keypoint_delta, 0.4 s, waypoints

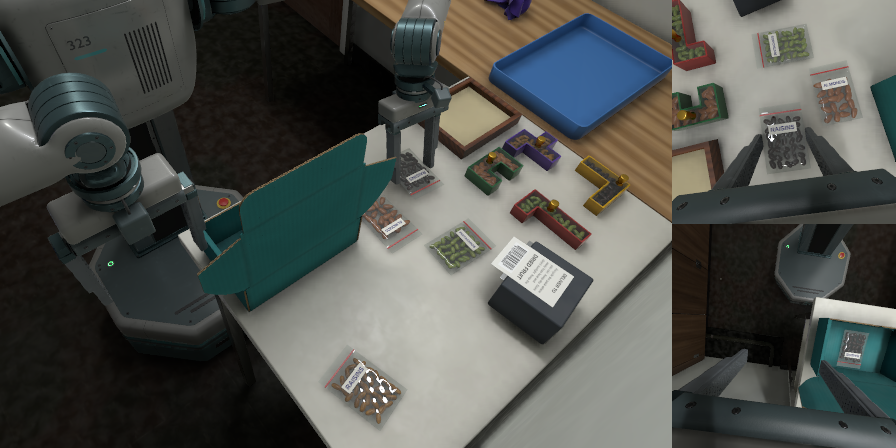R -215 574 320, 0 100 0, 78 0 62, 128. L 194 716 640, 14 97 -22, -84 0 -54, 75. Base. Camera 747, 5 82 57, 100 -6 0

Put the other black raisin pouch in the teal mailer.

R500500500500500500500499500 L394376465509500500497500501 B500500500
